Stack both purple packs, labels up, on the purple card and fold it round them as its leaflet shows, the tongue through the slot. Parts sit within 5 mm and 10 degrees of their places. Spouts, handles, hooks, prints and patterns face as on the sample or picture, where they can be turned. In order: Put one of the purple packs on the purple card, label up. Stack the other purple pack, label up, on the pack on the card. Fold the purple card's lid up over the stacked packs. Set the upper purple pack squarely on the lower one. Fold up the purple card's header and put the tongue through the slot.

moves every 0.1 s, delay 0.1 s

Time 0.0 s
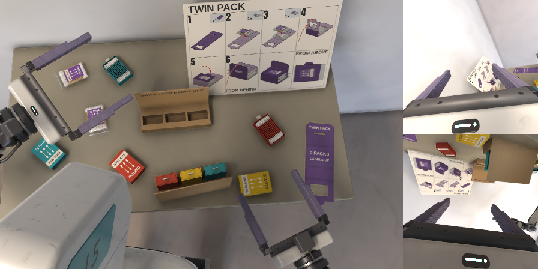C573 R534735294457507590410492458128e518760181 L453683341579507561555536425128e355738292

hold
B502500506
B506500521
B511500538
R499500501 L499500501 B513501547
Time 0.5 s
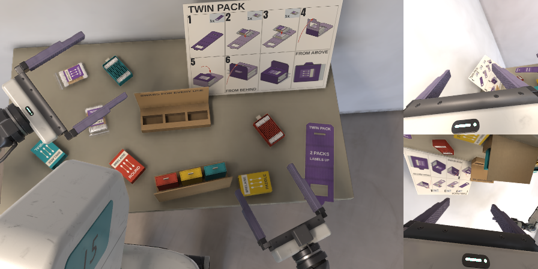C573 R531735299454507588412492454128e519760183 L448682342576507564558537427128e353738291

R499500501 B513501545
B509500532
B504500514
R502500499
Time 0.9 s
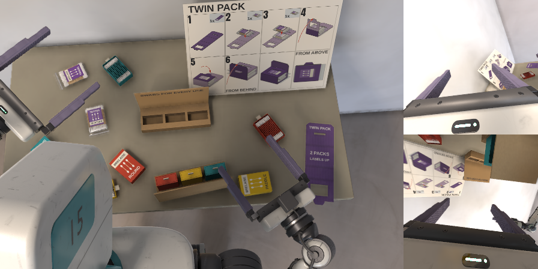C573 R521735313444507582417492444128e524760197 L434683346569507572566536434128e345738283

hold
hold
hold
hold
R494498513499497496497 L496510506493499496496
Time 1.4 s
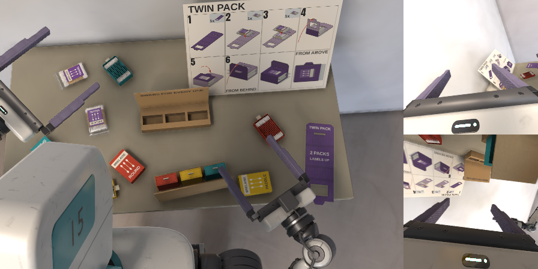C573 R522735312444507582417493444128e524760197 L434682346569507572566536434128e345738282

R488497527499493493492 L492522512486497492489
R484496538498489490500 L489532517480495488500
R481495544497488487487 L487537519476494486482
R479494547498487486500 L486539521474494486500
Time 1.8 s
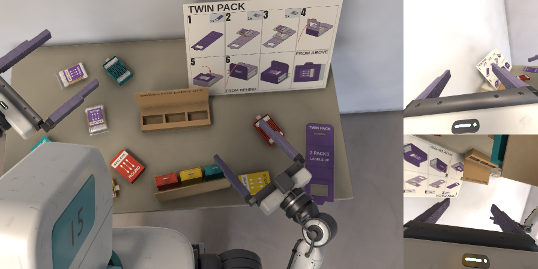C573 R517734322437514576423499436125e541762209 L431691350567513573571516432128e346742279

R479495548498487487495 L486539520474493485490
R478496547496488487500 L487537519475492485500
R476497545495490487494e536467575 L487534517476491486493
R475499541494494488500e521468569 L488530515477490488500
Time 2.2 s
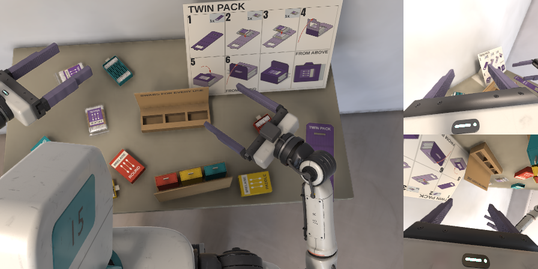C573 R508732343427531561439510422110e567754241 L425708359564527572577474442103e349747276

R473501538493497488494e508471565 L489528514478489489494
R469504534490500489500e494476565 L489526513479488489500
R463507532488503489494e480482566 L489525512478487488495
R458509527486507490500e468486563 L489525512477486488500
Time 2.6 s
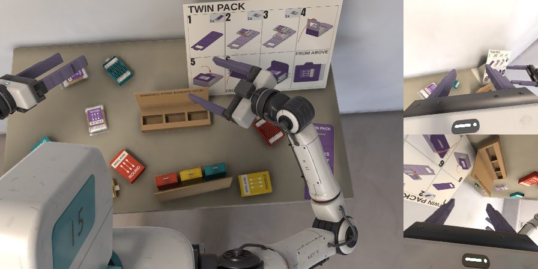C573 R495733360431551551446511417098e571741270 L420720365558540571576443469090e352750277

R456510522485510491494e461487558 L489525512477486488494
R455511516485512491500e456488552 L490525512477486489500
R455513512485514492495 L490525512478486489495
R456513510485515493500 L490525511478486489500
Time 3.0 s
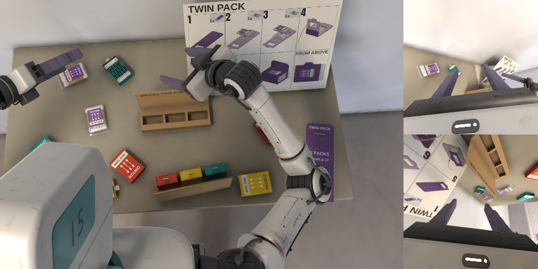C573 R477737370446571546436501423086e555735296 L416731371553554566567426508079e357750281

R456513508485515493494 L489524510478485489496
R457512508485515492500 L489523510478484489500
R457512508485515492495 L489524510478483490497
R456514504486516493500 L489524510479482491500
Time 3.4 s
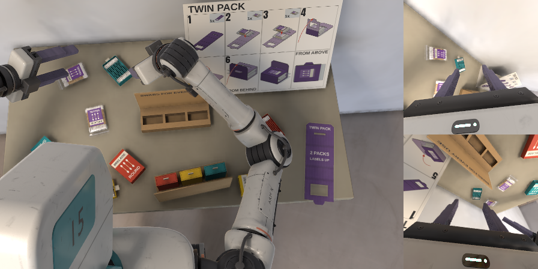C573 R458743374465586537420493440075e532727312 L411742375549566557547425547070e361749285

R454518499487516493497 L490523509479481492500
R456522491491514494500 L490522508479481493500
R459525481495512496500e463497497 L490522508480480493500
R466528473499509497500e478508494 L489522508481479495500
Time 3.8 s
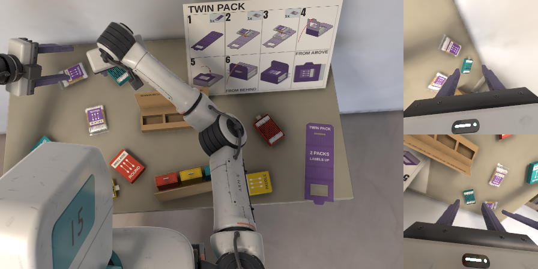C573 R439751373483595526408494462067e506718316 L407753379544577546520441579067e365747290

R472529467503506498500e491514494 L490520507481479496500e506489512
R476529463505504500500e498517494 L490520506481479496500e503486512
R479529462506504500500e500514495 L490520507481479496500e503484513
R483525468505503500500e498509496 L490520506481479497500e501482514
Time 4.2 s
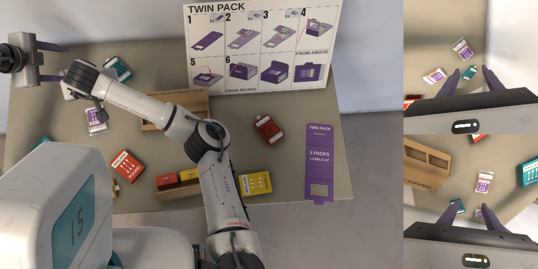C573 R425765358490594532404498473067e500724313 L401763383537587533484471594067e369740297

R487518477503502500500e497504498 L490519506482480497500e504482514
R493510487502501500500e498501499 L491515505485483497500
R498504495 L494512503489487498500
L497506502493492499500
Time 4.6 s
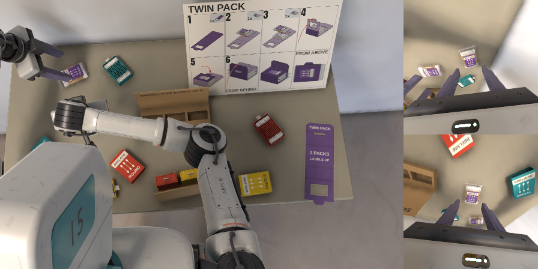C573 R420772349491593537403500476067e499726313 L398770385534592520460495591067e370735301

L499502501
hold
hold
R499510500499499500500 L501511501501500501500
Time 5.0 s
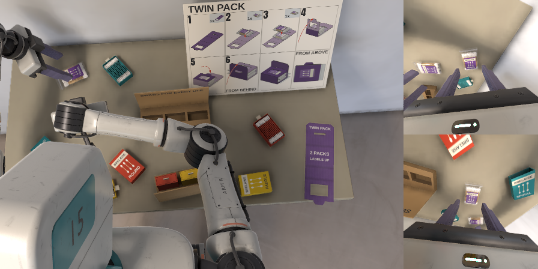C573 R420772349491593537403500476067e499726313 L397772385534593517453501588067e371732303

R498521501499499500497 L502521501501500501497
R498525503500499500500 L503525501
R497522503 L503522501
R498518503 L504519501
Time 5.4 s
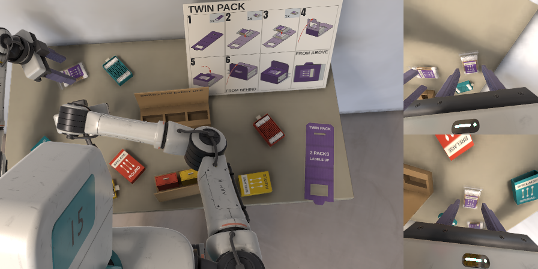C573 R419779350491593536403500474067e499728312 L398779386533593518453500588067e372735301

R499515503 L503515502500500500496
R500508502500500500497 L502508501
R500503500 L501502500501500500497
R500500499500499500497 L500500500
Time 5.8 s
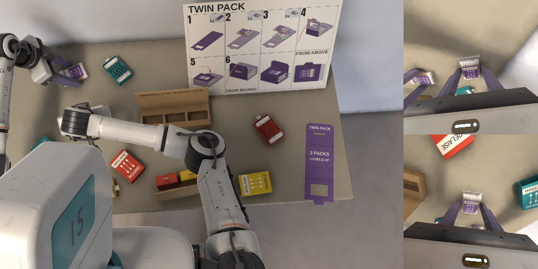C573 R419785351491593536403500474061e499731311 L399786386533593517453500589063e373737301

L499500500500500500497
R500500501500500500497
L500500500500500500497
R500500500500500500497
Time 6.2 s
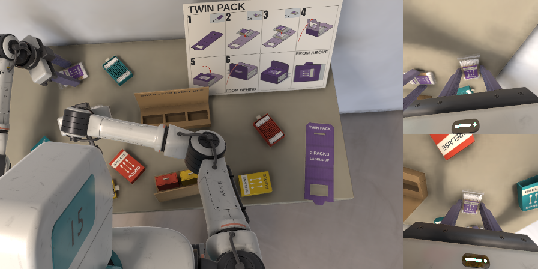C573 R419785351490593536404500474056e499731311 L399785386533593518454499589057e373737300

L500500500500500500497
hold
R500500500500500500497 L500500500500500500497
hold
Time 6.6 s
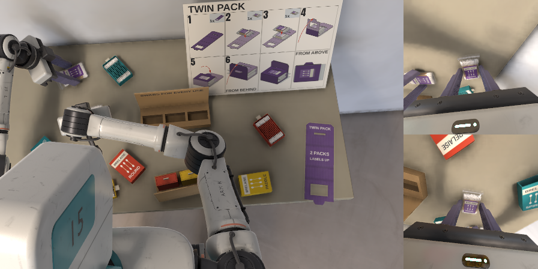C573 R419785351490593536404500474053e499731311 L399785386533593518454499589052e373737300

L500500500500500500497
hold
hold
R500500500500500500497 L500500500500500500497
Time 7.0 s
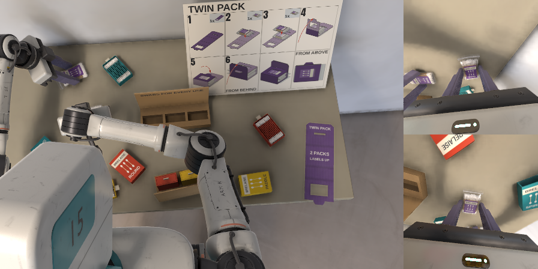C573 R419785351490593536404500474051e499731311 L399785386533593518454499589047e373737300

R500498500500500500496 L500498500
R500487500500500500509 L500489500
R500475500500499500497 L500476499500501500500
R503466501500493500500 L498466498502506502500
